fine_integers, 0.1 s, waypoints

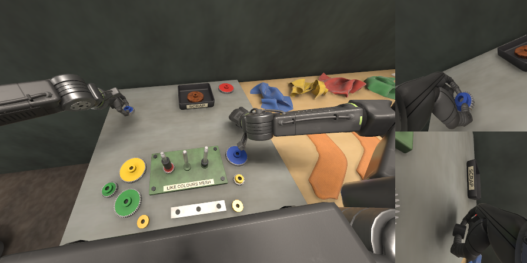R 461 -237 22, 32 -50 -80, 85 53 0, 10, tips 15 23 91, 15 54 92, 5 38 53, -9 35 47, -18 35 43. L 540 210 81, 5 -29 -96, -98 -17 0, 12, tips 16 -22 91, 15 -55 92, 6 -38 53, -9 -36 47, -18 -35 43. Base. Camera 126 -10 451, 59 -8 -80, -14 -99 0
46059,-23689,2225,12431,22318,-4047,1043,1477,2272,9091,1480,5362,9194,528,3787,5287,-878,3550,4721,-1828,3523,4280,53988,20964,8125,22473,-18854,3338,1243,1556,-2171,9095,1455,-5536,9189,562,-3812,5256,-893,-3586,4689,-1847,-3550,4285,0,0,0

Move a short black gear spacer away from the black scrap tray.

46062,-23678,1239,12264,22177,-4177,0,1503,3317,8620,1689,4248,8652,528,3739,5326,-800,3479,4774,-1780,3478,4318,54007,21015,8134,22464,-18847,3348,0,1654,-3582,8491,1736,-4052,8386,563,-3764,5283,-910,-3602,4657,-1786,-3461,4278,-6,-9,-4
